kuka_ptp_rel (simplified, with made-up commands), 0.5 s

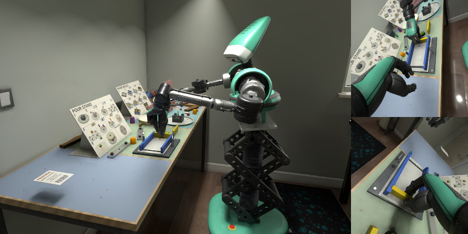R joints 83 11 -86 73 90 -51 -27, 521 132 46, 4 1 -100, 12 99 1, 6, tips 15 33 124, 24 55 125, 7 55 125, -10 43 56, -22 42 51. L joints 44 82 -27 90 115 -79 -56, 471 413 172, -1 -1 -100, -50 87 0, 22, tips 15 -28 125, 23 -66 125, 6 -65 126, -10 -40 66, -21 -39 60. Torso joints 241. Base. Camera 242 1416 546, 15 -95 -29, -99 -16 0

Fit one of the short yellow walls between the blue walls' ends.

R: PTP_REL {A1 0.10, A2 0.07, A3 0.04, A4 0.21, A5 -0.04, A6 -0.08, A7 0.19}
R: GRIP(11.9)
R: SET_thumb({thumb_x -1.1, thumb_y -17.0, thumb_z 4.7})
R: SET_index({index_x 2.1, index_y 10.9, index_z 3.2})
R: SET_middle({middle_x 0.9, middle_y 10.2, middle_z 4.3})
L: PTP_REL {A1 0.10, A2 0.07, A3 0.08, A4 0.07, A5 0.04, A6 -0.14, A7 0.12}
L: GRIP(47.8)
L: SET_thumb({thumb_x 0.0, thumb_y 12.9, thumb_z 0.0})
L: SET_index({index_x -0.1, index_y -12.2, index_z -0.5})
L: SET_middle({middle_x 0.0, middle_y -12.9, middle_z 0.0})
